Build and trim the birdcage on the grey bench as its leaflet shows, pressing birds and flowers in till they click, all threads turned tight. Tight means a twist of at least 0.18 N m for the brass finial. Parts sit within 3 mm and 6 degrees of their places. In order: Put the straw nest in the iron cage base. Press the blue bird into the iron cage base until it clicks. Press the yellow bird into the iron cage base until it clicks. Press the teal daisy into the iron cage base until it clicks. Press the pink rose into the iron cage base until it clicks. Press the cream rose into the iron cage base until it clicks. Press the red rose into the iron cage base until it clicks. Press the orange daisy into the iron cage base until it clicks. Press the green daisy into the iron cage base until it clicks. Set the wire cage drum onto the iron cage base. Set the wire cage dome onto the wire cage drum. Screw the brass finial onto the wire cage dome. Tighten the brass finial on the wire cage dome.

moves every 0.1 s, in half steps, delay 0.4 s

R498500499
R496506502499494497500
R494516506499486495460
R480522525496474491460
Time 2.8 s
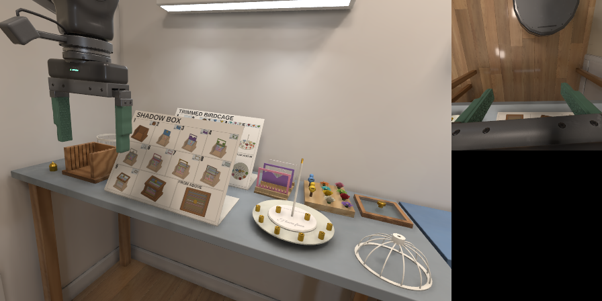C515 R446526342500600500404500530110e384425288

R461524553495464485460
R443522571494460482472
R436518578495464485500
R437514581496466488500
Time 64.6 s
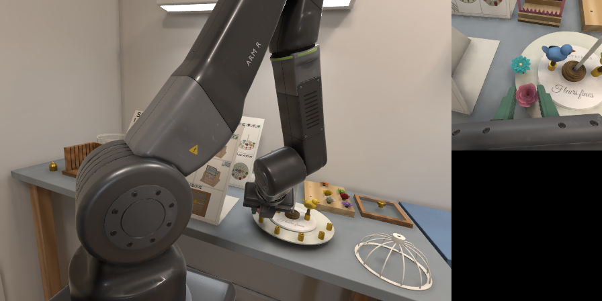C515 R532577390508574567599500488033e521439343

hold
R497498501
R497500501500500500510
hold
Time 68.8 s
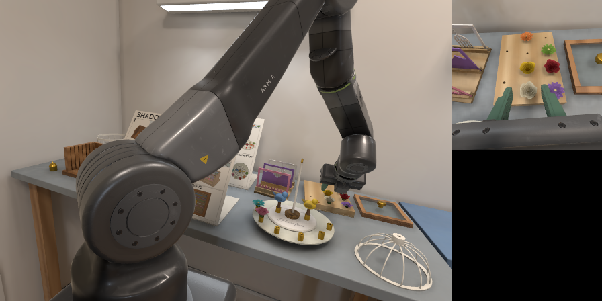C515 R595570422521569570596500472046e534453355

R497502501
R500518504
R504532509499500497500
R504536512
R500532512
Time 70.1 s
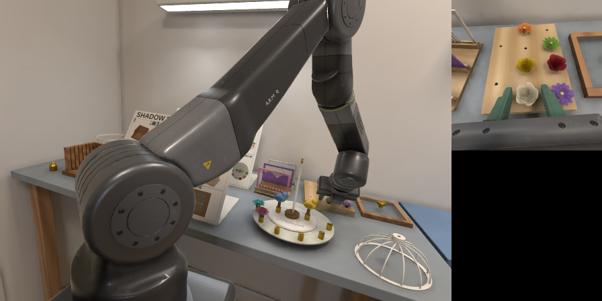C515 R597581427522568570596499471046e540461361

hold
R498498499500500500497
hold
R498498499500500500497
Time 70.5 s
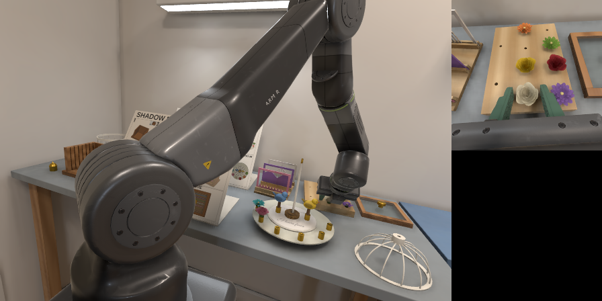C515 R597581427522568570596499471040e540461361

hold
R498498499501500498497
hold
R497498498500500500497
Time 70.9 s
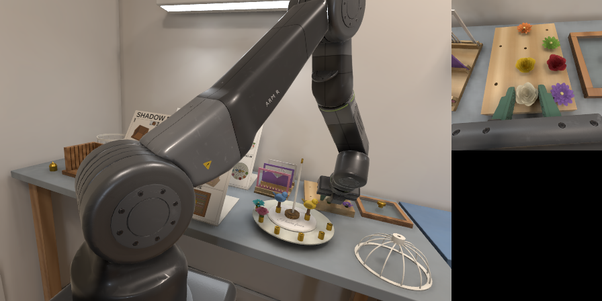C515 R597581427522568570596500470034e540461361

hold
R498498499500500500497
hold
hold
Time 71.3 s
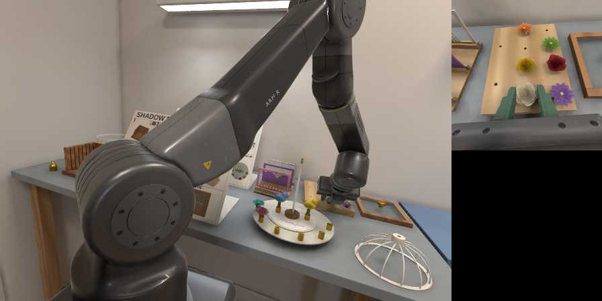C515 R598581427522568570596499470033e540461361

R498480499
R497462498
R493450489
R489446477
R479446450
R469452425
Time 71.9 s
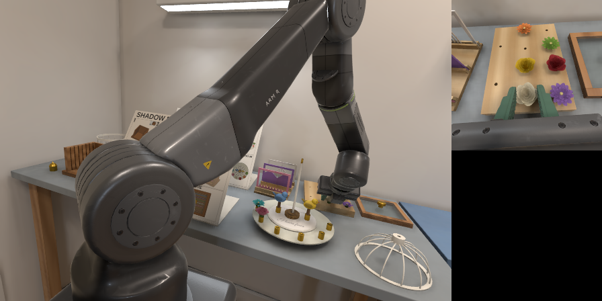C515 R598579427522568570596499470032e539460361

R463456412
R461462411
R455468412
R447474414
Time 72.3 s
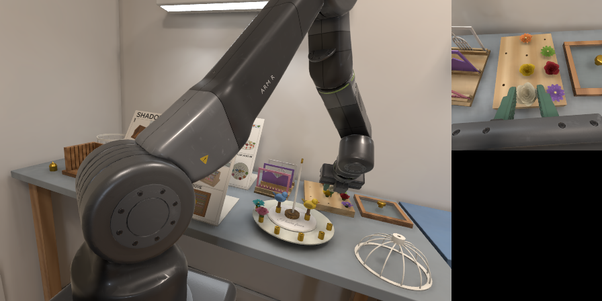C515 R595568421522568570596499470032e533451355

R434480420
R424490428
R414500441
R407510453
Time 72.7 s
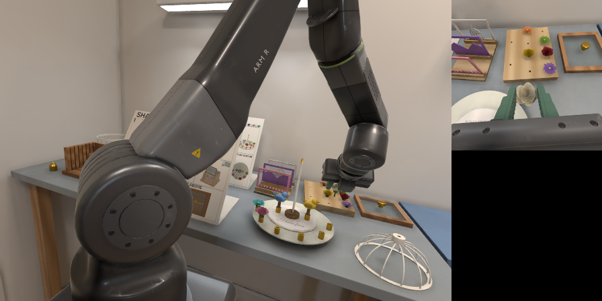C515 R587560402522568570595499470032e525441342

R404518462
R404526469
R405534475
R415538478
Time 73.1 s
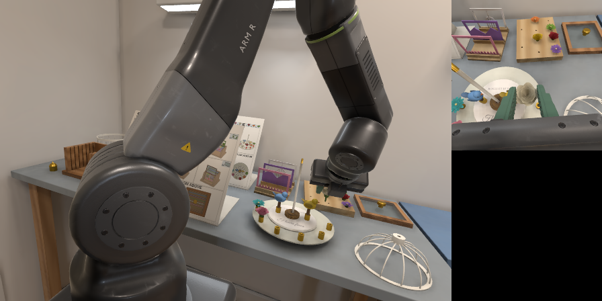C515 R573557388522568570595499470032e515434332

R442540483
R469536490
R486522496
hold
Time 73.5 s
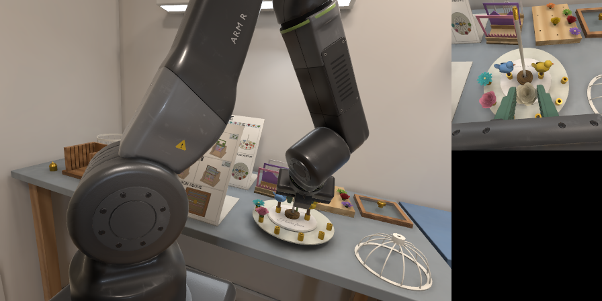C515 R552562380523568570595499470032e512432329

hold
hold
R496504502502500501504
R495512504
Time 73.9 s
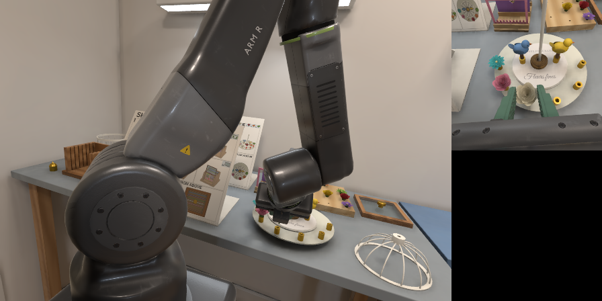C515 R541570377522568570595499470033e521436330

R496518502
R497520501
R498520499
R498520499
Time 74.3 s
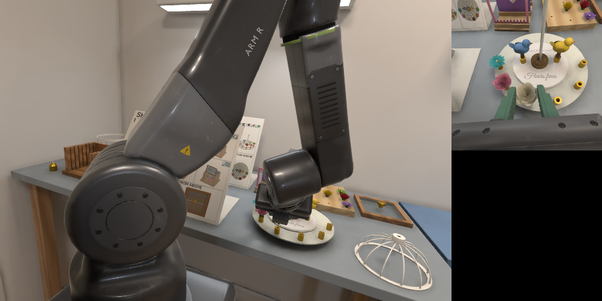C515 R541571377522568570596500471033e522437330

R497518501
R497518501
hold
hold
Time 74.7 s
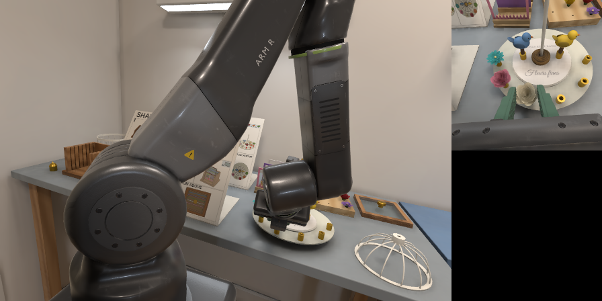C515 R541575378522568570596500471033e529441331

hold
R497506501
R497498501
R497496501
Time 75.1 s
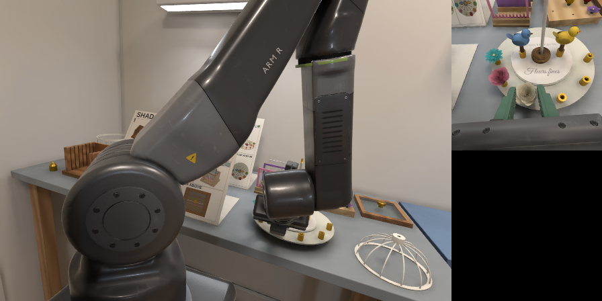C515 R541577378522566571596500470033e533444332

hold
hold
R497498501
R497500501500500500511
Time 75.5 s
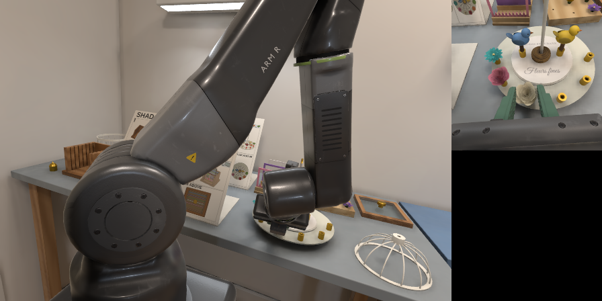C515 R541577378522568570596500470033e532443332

hold
hold
hold
hold
hold
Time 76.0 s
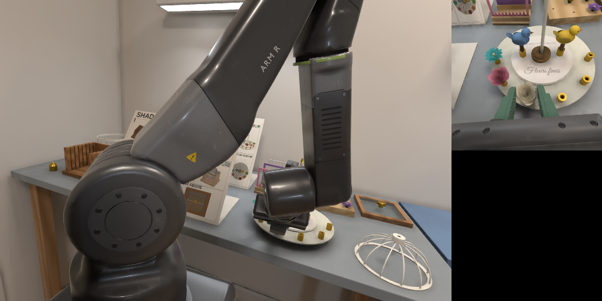C515 R541577378522568570596500470033e531443332

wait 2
R498482499
R501460498
R516438496
R538426495
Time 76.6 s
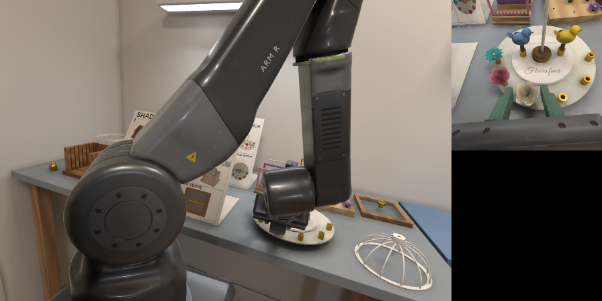C515 R540577378521568570596500471044e532443332

R559434503497500501500
R574450517
R582472538497500501500
R582490554497500501500
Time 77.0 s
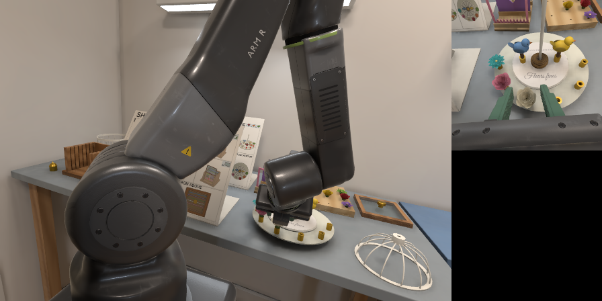C515 R541571377521568570596500471044e519435329

R580500565
R576506567498502499500
R572510567498502499500
R570510569498500499500
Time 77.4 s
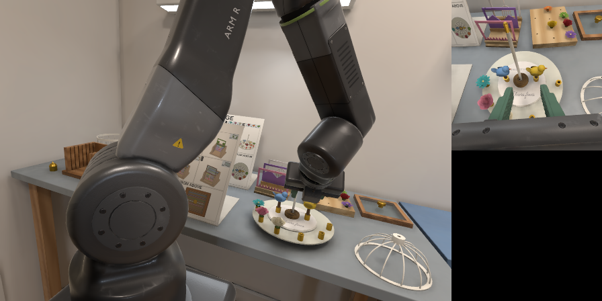C515 R558558381521569569596500471044e509431329

R569510570497500501500
R569512570
R570512569
R570514569498500499500
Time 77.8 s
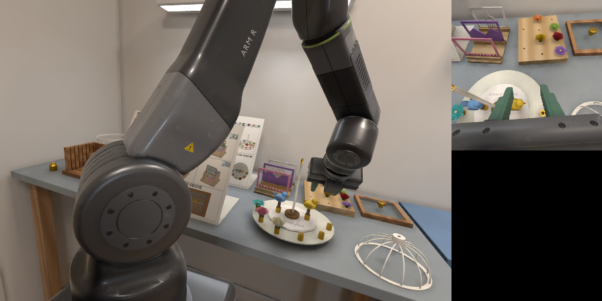C515 R575559395521570568596500471044e518436338

R569514568
R566516568
R564522567
R560528563498502499500
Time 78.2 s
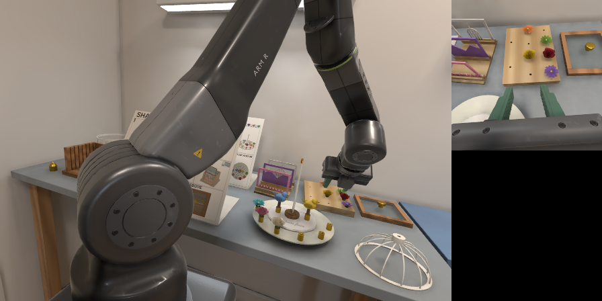C515 R592562411520572567596501471044e527445348

R542530547
R523526528500500500500
R508514510
hold
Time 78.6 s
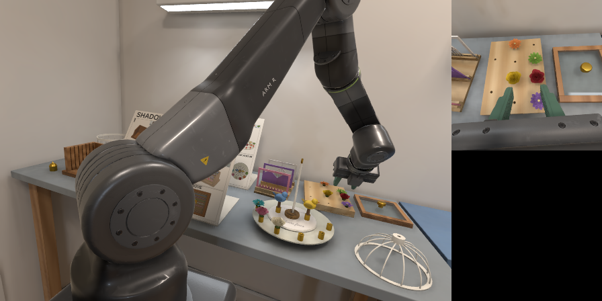C515 R605565424520572566596500471044e536456358

hold
R498498499
R497502501
R500516504
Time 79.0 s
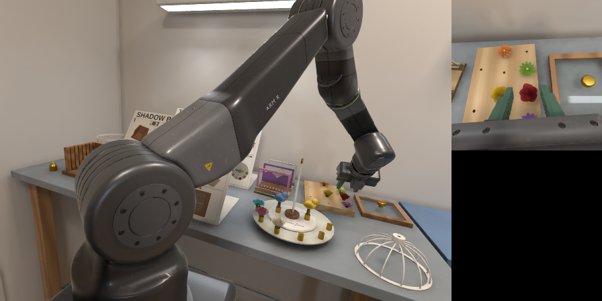C515 R614572433519573565596501471044e541464364

R504532509498502499500
R504540512
R501534510
R500518504
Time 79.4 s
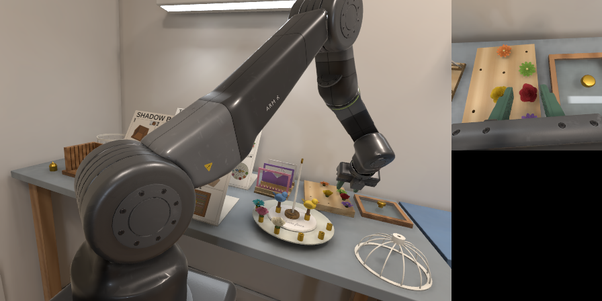C515 R614572433520573565596500471044e541464364

hold
hold
R497498498501500498497
hold
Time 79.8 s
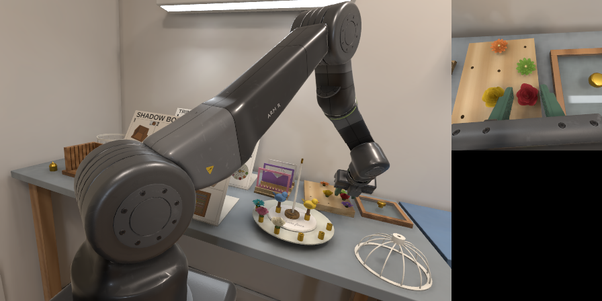C515 R615579436520574565595500470044e544470367

hold
hold
hold
R498498499500500500497
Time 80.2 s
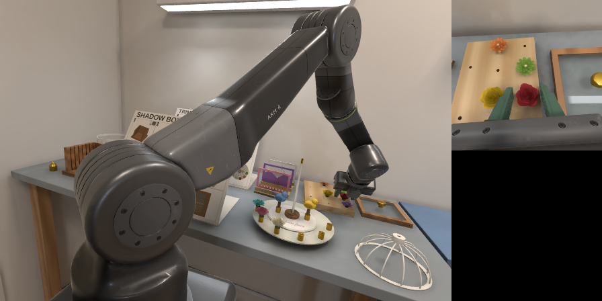C515 R615581436521573565595500470044e544470367

hold
R498498499500500500497
hold
R498498499500500500497
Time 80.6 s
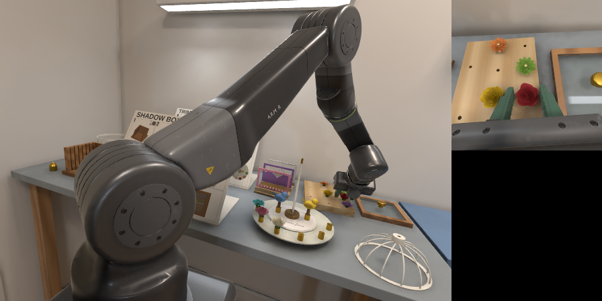C515 R615581436521573565595499470041e544470367

hold
R498498499500500500497
hold
R497498498500500500497
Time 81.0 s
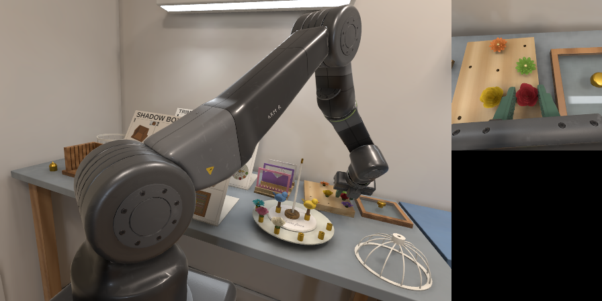C515 R615581436521573565595499470035e544470367

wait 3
R498478499
R497458498
R489444487
R481442470
R466446444
